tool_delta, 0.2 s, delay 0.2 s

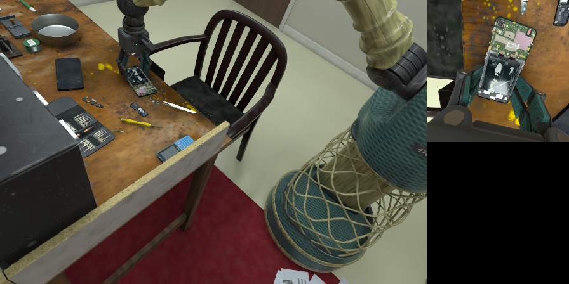R -148 591 755, 0 100 0, -81 0 -59, 65. Camera 616, 17 76 63, 98 -21 0

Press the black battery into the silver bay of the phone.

R500500494500500500500
